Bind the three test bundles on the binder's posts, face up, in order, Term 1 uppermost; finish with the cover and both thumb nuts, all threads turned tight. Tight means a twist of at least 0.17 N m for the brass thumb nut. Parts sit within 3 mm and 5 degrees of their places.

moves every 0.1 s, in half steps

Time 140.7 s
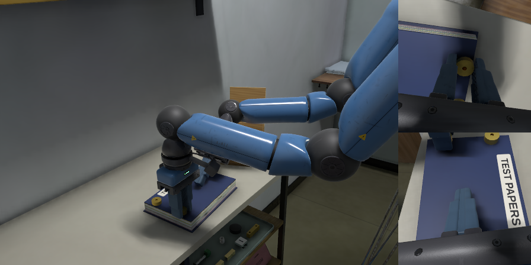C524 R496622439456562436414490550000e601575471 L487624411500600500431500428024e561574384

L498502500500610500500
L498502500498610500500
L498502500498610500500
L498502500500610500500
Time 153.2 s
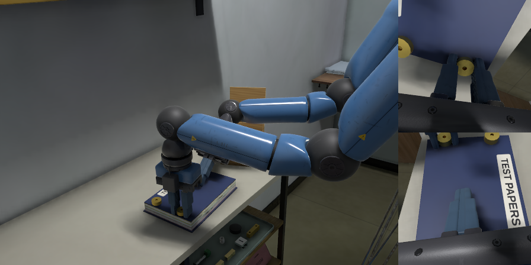C524 R496622439456562436414490550000e601575471 L486624411500600500585500447022e561574384

L500500500500610500500
L500500500500610500500
L500500500500608500500
L500500500500608500500
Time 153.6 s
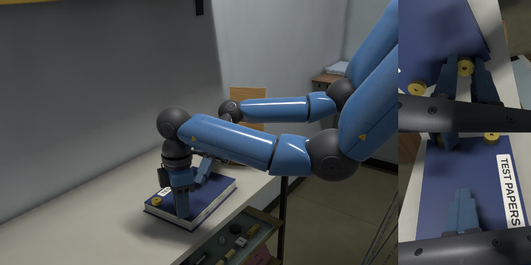C524 R496622439456562436414490550000e601575471 L486624411500600500518500402022e561574384

L500500500500610500500
L500500500500610500500
L500500500500610500500
L500500500500610500500
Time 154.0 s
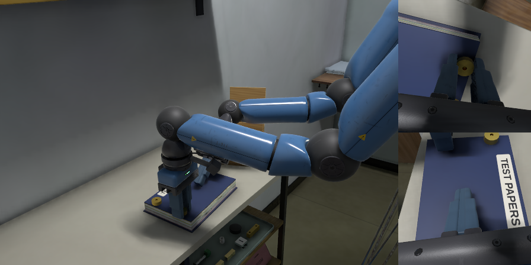C524 R496622439456562436414490550000e601575471 L486624411500600500439500421022e561574384

L500500500498610500500
L500500500498610500500
L498500500500610500500
L498500500500610500500
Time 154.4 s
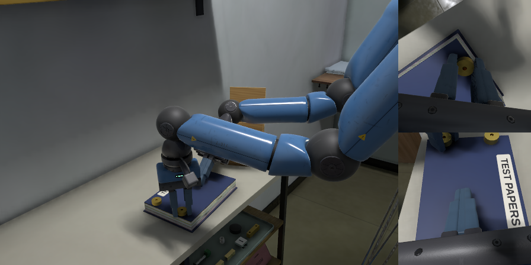C524 R496622439456562436414490550000e601575471 L486624411500600500400500493022e561574384

L498500500500610500500
L498500500500610500500
L498500500500610500500
L498500500500610500500
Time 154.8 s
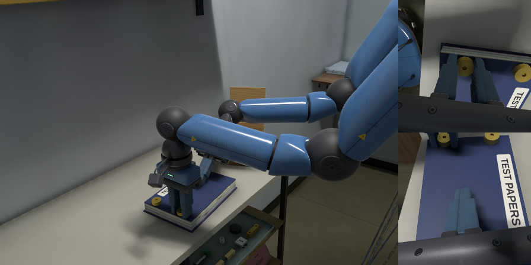C524 R496622439456562436414490550000e601575471 L487624411500600500428500569022e561574384

L498500500500610500500
L498500500500610500500
L498500500500602500510
L498500500500572500500
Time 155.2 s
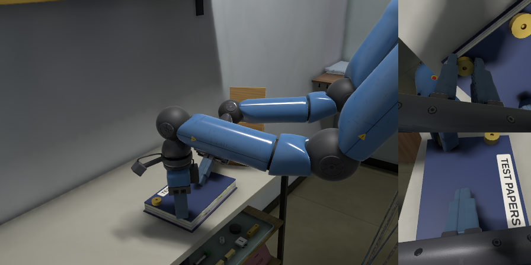C524 R496622439456562436414490550000e601575471 L487624411500600500501500600022e561574384

L498500500500538500500
L498500500500516500500
hold
hold
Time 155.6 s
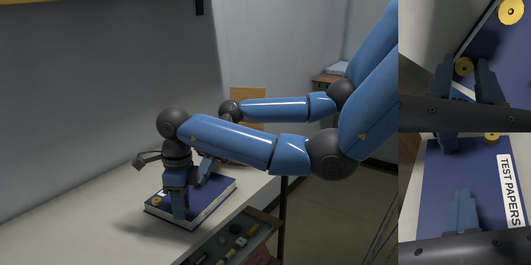C524 R496622439456562436414490550000e601575471 L486624411500600500519500598032e561574384

hold
hold
L500502500500454500500
L500502500500406500500
L498500500500390500500
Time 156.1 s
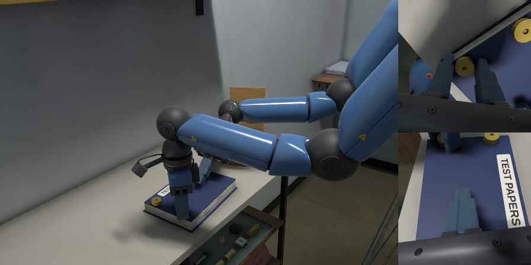C524 R496622439456562436414490550000e601575471 L487624411500600500474500596032e561574384

L498500500500392500500
L498502500500392500500
L500502500500390500500
L500500500500390500500
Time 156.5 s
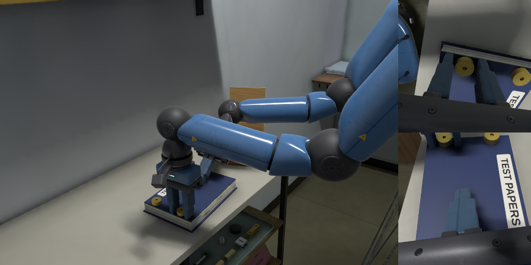C524 R496622439456562436414490550000e601575471 L487624411500600500411500545032e561574384

L498500500500390500500
L498502500500390500500
L498502500500390500500
L500500500500390498500
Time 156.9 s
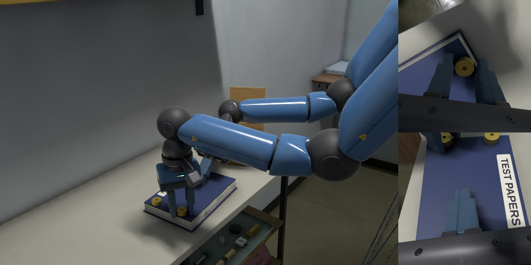C524 R496622439456562436414490550000e601575471 L486624411500600500407500464032e561574384

L500500500500390500500
L498500500500390500500
L498502500502392500500
L498502500502390500500
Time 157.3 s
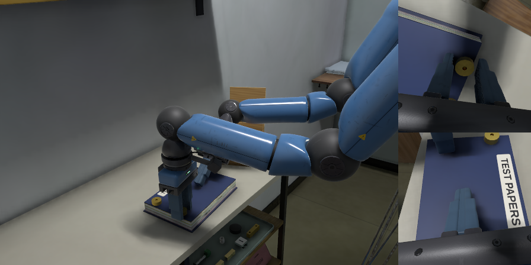C524 R496622439456562436414490550000e601575471 L486624411500600500464500407032e561574384

L498500500500390500500
L498500500500390500500
L500500500500390500500
L500502500500390500500
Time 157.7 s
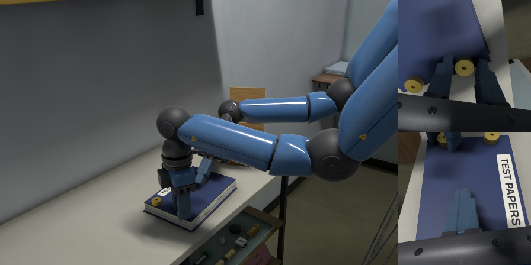C524 R496622439456562436414490550000e601575471 L487624411500600500545500411032e561574384

L498502500500390500500
L498502500500392500500
L498500500500392500500
L498500500500390500500
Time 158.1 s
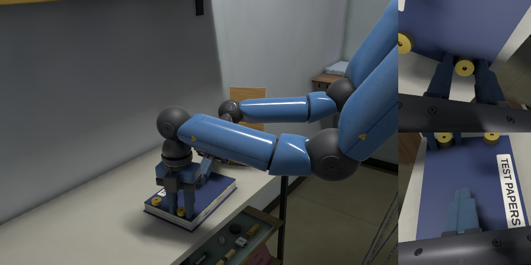C524 R496622439456562436414490550000e601575471 L486624411500600500596500473032e561574384

L498500500500390500500
L500500500500390500500
L500500500500390500468
L498502500500390500500
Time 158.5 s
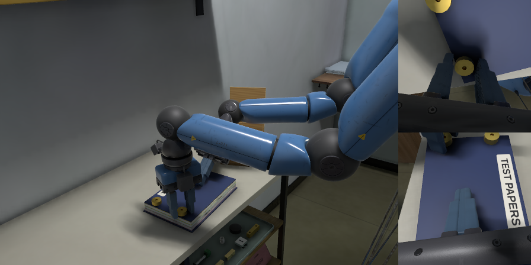C524 R496622439456562436414490550000e601575471 L487624411500600500584500554032e561574384

L498502500500396500500
L498500500500428500500
L498500500500470500500
L498500500500530500500
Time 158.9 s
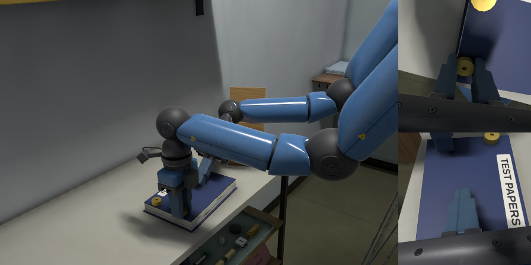C524 R496622439456562436414490550000e601575471 L486624411500600500557500582024e561574384

L498500500500584500500
L498500500500606500500
L498500500500610500500
L498500500500610500500
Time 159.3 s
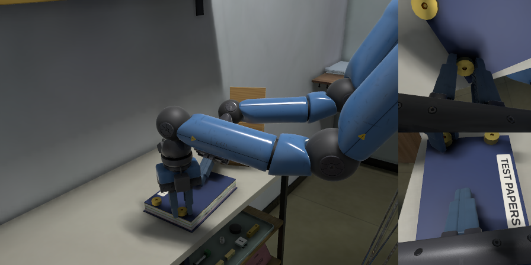C524 R496622439456562436414490550000e601575471 L486624411500600500598500517024e561574384

L498500500500610500500
L498500500500610500500
L498500500500610500500
L500500500500610500500
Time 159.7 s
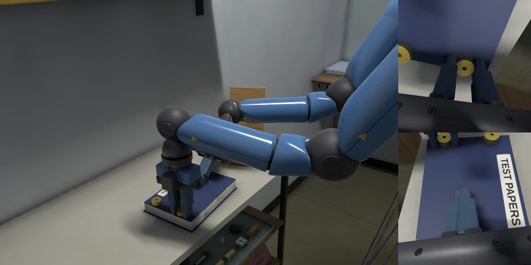C524 R496622439456562436414490550000e601575471 L486624411500600500579500438024e561574384

L500500500500610500500
L500500500500610500500
L500500500500610500500
L500500500500610498500
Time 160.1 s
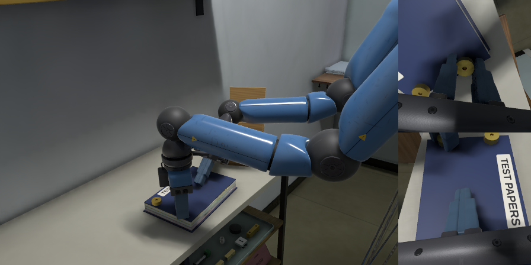C524 R496622439456562436414490550000e601575471 L486624411500600500507500400024e561574384

L498500500500610498500
L498500500500610500500
L500500500500610500500
L500500500500610500500
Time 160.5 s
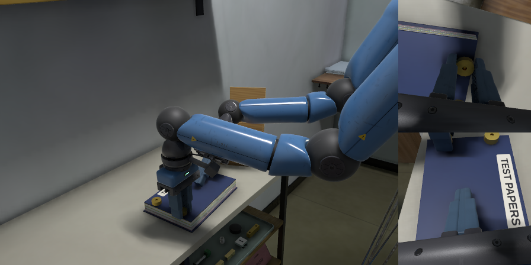C524 R496622439456562436414490550000e601575471 L486624411500600500431500428024e561574384

L500500500500610500500
L500500500500610500500
L498500500500610500500
L498500500500610500500
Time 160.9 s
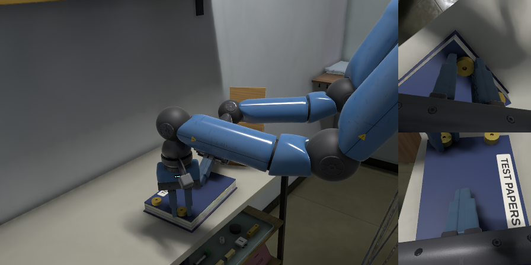C524 R496622439456562436414490550000e601575471 L486624411500600500400500502024e561574384

L498500500500610500500
L498500500500612500500
L498500500500612500500
L498500500500610500500
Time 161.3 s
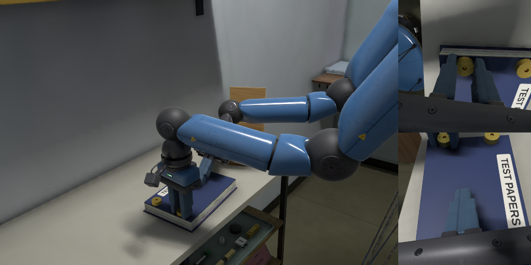C524 R496622439456562436414490550000e601575471 L486624411500600500435500576024e561574384

L498500500500610500500
L498500500500612500500
L498500500500606500510
L498500500500574500508
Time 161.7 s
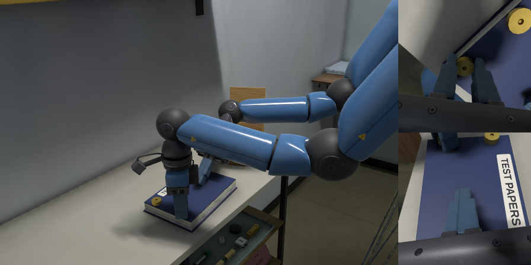C524 R496622439456562436414490550000e601575471 L486625411500600500507500600024e561574384

L498500500500540500500
L498500500500516500500
hold
L500502500
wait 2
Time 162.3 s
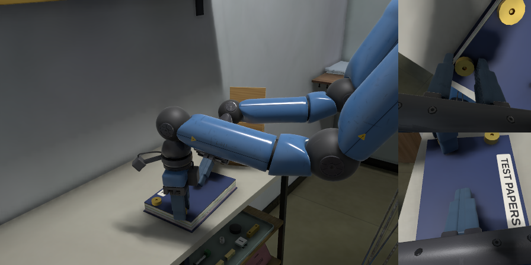C524 R496622439456562436414490550000e601575471 L486625411500600500518500598032e561574384

hold
L498500500500458500500
L498500500500416500500
L498500500500402500500
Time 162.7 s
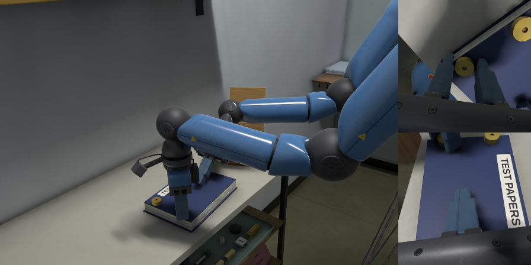C524 R496622439456562436414490550000e601575471 L486624411500600500478500597032e561574384

L500502500500402500500
L500502500500400500500
L498500500500400500468
L498500500500400500500
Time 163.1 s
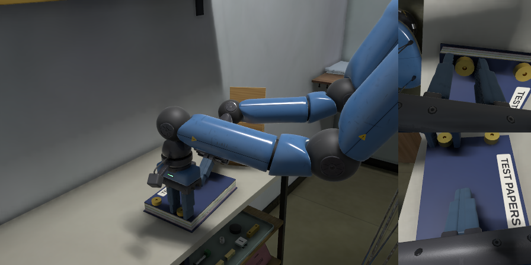C524 R496622439456562436414490550000e601575471 L486624411500600500417500555032e561574384

L498500500500406500500
L500502500500434500500
L500502500500470500500
L500502500500518500500
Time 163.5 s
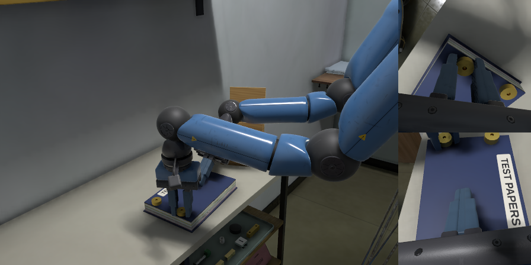C524 R496622439456562436414490550000e601575471 L486624411500600500402500521023e561574384

L500502500500560500500
L500502500500580500500
L500502500500584498500
L498502500500584498500
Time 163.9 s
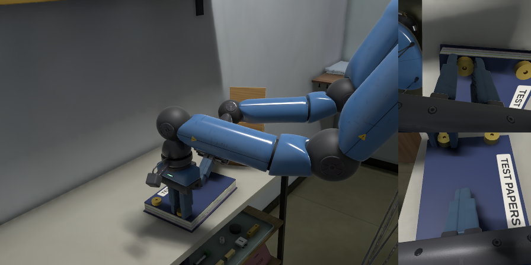C524 R496622439456562436414490550000e601575471 L486624411500600500430500571023e561574384

L498502500500584500500
L500502500500588500500
L500502500500584500500
L500500500500560500500
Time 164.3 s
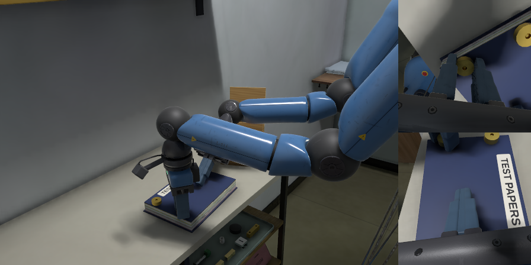C524 R496622439456562436414490550000e601575471 L487624411500600500482500598024e561574384

L498500500500534500500
L498500500500516500500
hold
hold
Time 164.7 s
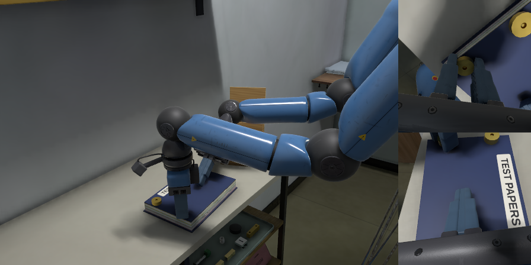C524 R496622439456562436414490550000e601575471 L487624411500600500493500600022e561574384

L498500500500512500500
L498500500500524500500
L498500500500528500500
L498500500500530500500
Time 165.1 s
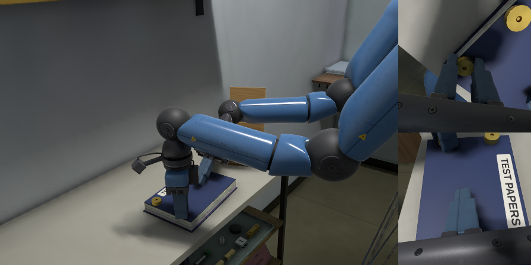C524 R496622439456562436414490550000e601575471 L486624411500600500507500600023e561574384

L498500500500522500500
L500500500500512500500
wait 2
L500500500500506500510
hold
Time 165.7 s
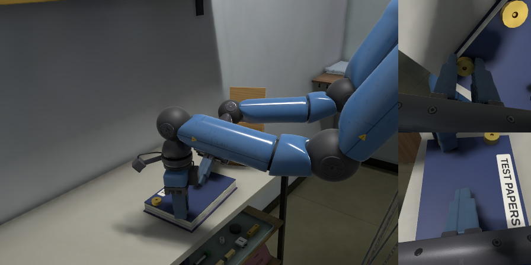C524 R496622439456562436414490550000e601575471 L486624411500600500512500599023e561574384

hold
hold
hold
hold
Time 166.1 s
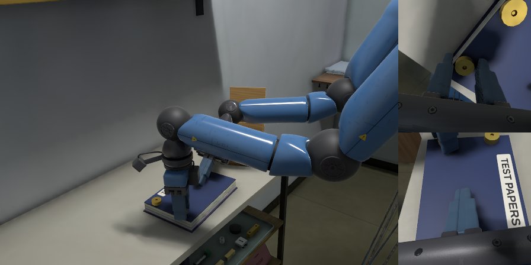C524 R496622439456562436414490550000e601575471 L487624411500600500514500599033e561574384

R504500499 L498494500
R505482503502500498500 L498482500
R507456517500508500540 L494462501501498504527
R517434540500518502500 L486442500504492511500
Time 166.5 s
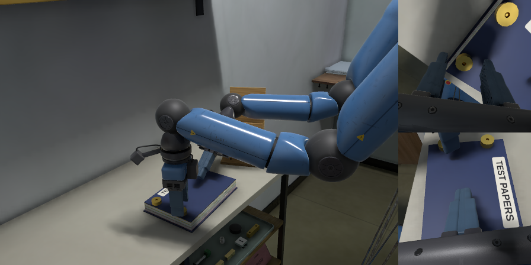C524 R497616442453563438416490553000e603577471 L485619412497600501513500599055e561574384

R528426558500526502500 L480434499507488517500
R536426569498530502500 L475436498507488519500
R541432572496532503500 L475448498507490517500
R544438576497534505500 L479464498506492511500
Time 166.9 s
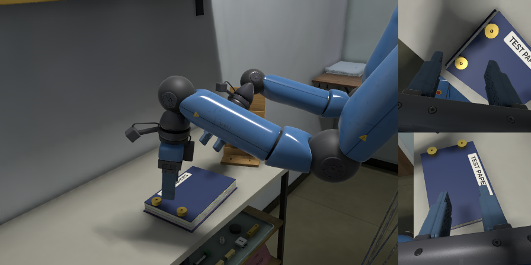C524 R506600457439561450431490572040e616582472 L480606411484599506505495600060e561574383

R546442577499534504500 L487480498503496506500
R548444579499532504500
R550446581497532505500 L500498500
R555450582497534505500
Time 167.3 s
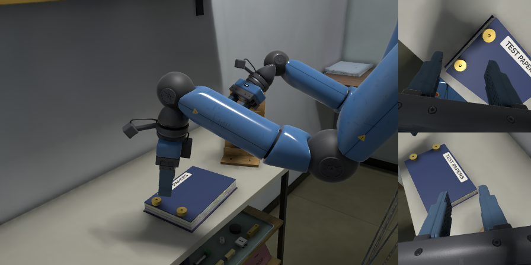C524 R516588474426558466451489587040e629585472 L479604411483598506504494600060e560574383

R555452584497536505500
R555454584495536507500
R557458585495536507500
R558462587495538507500
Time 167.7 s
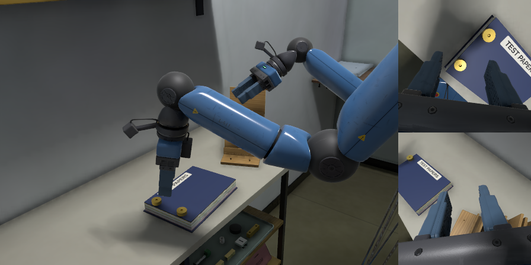C524 R529578493417553485477491597040e639586470 L479604411483598506504494600060e560574383

R558466589493538507500
R559470593489540508500
R555482594485544509500
R550498591479546510500
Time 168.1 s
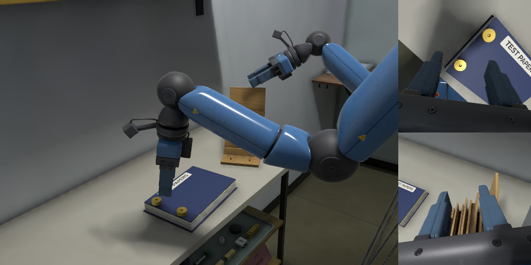C524 R542573513412547507509501600040e646586466 L479604411483598506504495600060e560574383

R535512573477540510500
R514524546481528507500
R502526522487516504500
R499514508
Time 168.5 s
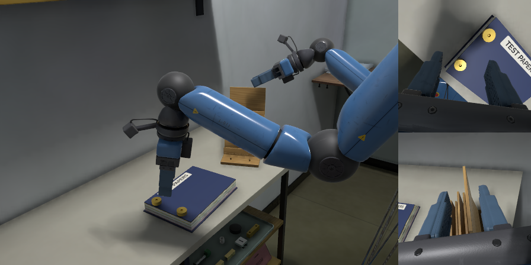C524 R545577521412545517526514595040e649586463 L479604411483598506504495600060e560574383

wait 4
L502498500
hold
hold
hold
R494508499
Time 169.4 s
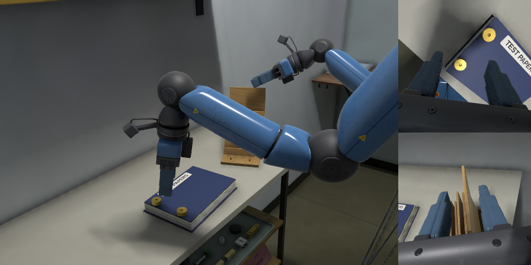C524 R545577521412545517526514595040e650586463 L479604411483598506504495600060e560574383

R486518500
R478524504
R474526504500500500460
R478520504
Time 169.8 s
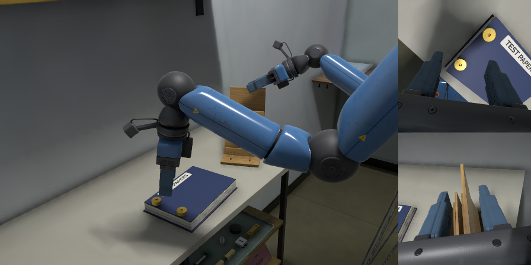C524 R540582522412545517526514595040e649586464 L479604411483598506504495600060e560574383

R482512503
R490504502
hold
hold
